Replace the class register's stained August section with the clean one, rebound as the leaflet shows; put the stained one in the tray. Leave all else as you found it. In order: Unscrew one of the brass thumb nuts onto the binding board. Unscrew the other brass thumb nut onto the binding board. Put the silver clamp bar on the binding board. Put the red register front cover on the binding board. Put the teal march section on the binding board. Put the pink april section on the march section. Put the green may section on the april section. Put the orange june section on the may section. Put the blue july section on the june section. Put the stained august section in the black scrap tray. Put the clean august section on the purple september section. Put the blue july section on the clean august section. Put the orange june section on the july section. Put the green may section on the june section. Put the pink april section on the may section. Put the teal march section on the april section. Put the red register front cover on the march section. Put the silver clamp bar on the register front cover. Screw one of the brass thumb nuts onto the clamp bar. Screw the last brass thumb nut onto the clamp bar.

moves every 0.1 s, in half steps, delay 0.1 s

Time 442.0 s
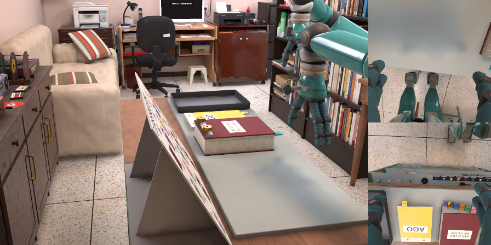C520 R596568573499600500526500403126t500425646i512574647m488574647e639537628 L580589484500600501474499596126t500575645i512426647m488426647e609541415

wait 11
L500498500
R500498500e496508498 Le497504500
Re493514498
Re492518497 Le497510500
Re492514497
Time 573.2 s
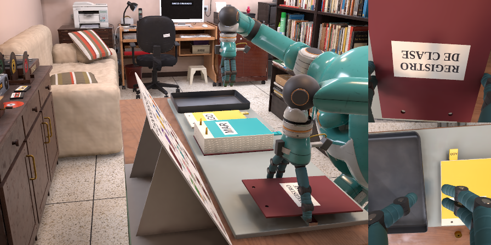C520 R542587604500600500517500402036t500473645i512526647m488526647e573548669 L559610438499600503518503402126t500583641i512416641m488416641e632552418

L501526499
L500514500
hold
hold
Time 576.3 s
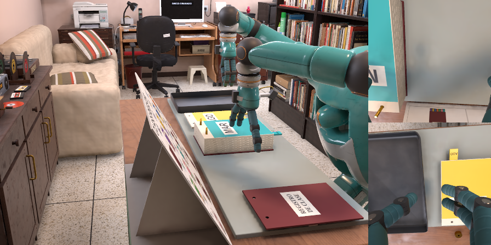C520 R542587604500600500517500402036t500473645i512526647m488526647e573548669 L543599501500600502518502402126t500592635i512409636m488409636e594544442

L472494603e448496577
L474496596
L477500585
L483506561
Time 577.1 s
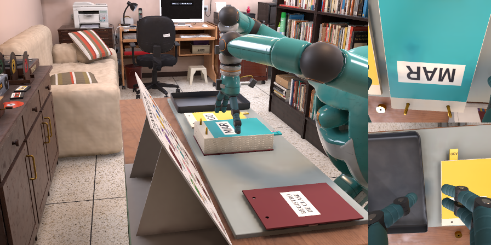C520 R542587604500600500517500402036t500473645i512526647m488526647e573548669 L536600530500600503518503402126t500592635i512409636m488409636e579543468

L500510497
L500522497500502500500
L501526499
L501522501
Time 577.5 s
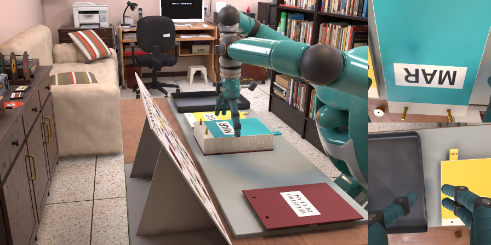C520 R542587604500600500517500402036t500473645i512526647m488526647e573548669 L536602530500600503518503402126t500592635i512409636m488409636e579544467

L500514500
hold
hold
hold
Lt500491506i500509506m500510506
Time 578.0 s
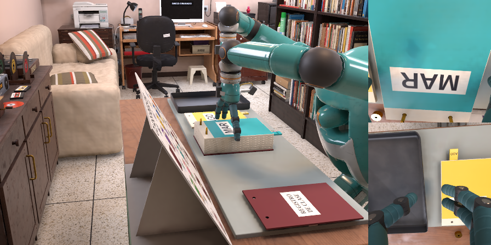C520 R542587604500600500517500401036t500473645i512526647m488526647e573548669 L536605530500600503517503402126t500592635i512409636m488409636e578546467

Lt500487509i500513509m500514509
Lt500488508i500513508m500513508
Lt500489506i500511506m500510506
Lt500498500i500501499m500500499
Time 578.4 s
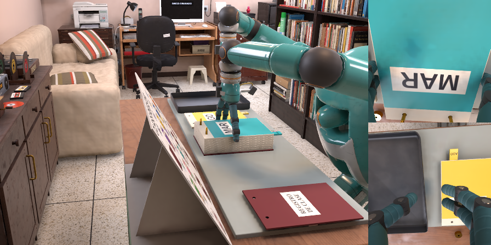C520 R542587604500600500517500401036t500473645i512526647m488526647e573548669 L536605530500600503517503402126t500583641i512419643m488419643e578546467

Lt500493502i500504501m500504501
Lt500488505i500508503m500508503
Lt500489505
Lt500488505i500510504m500510504
hold
L500498500t500488505i500510504m500510504
L499496501
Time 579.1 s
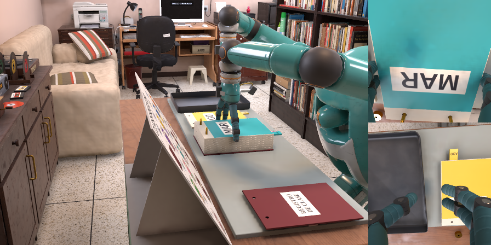C520 R542587604500600500517500402036t500473645i512526647m488526647e573548669 L536605530500600503517503402126t500581642i512420643m488420643e578546467

L499490501
L500480500
L500472500
L500466500
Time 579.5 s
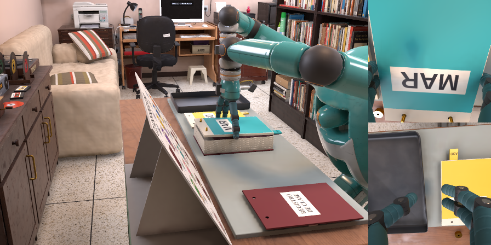C520 R542587604500600500517500402036t500473645i512526647m488526647e573548669 L536602530500600503517503402126t500581642i512420643m488420643e578545467

L500466500
L500470500
L500480500
hold
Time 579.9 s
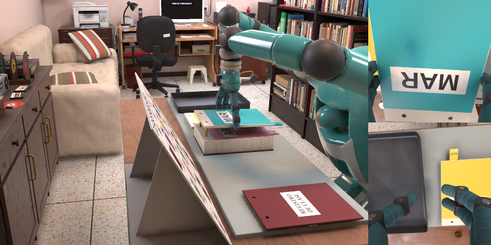C520 R542587604500600500517500402036t500473645i512526647m488526647e573548669 L536595530500600503517503402126t500581642i512420643m488420643e579542468

hold
hold
L505498485
L513498467
L521498446
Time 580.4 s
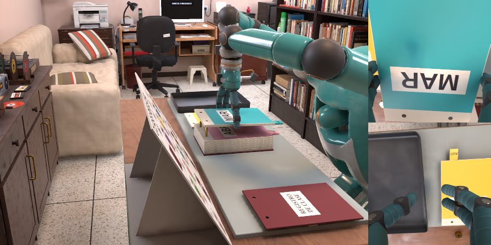C520 R542587604500600500517500401036t500473645i512526647m488526647e573548669 L536595529500600503517503402126t500581642i512420643m488420643e580541467

L526500431
L531502418
L534506413
L534512410
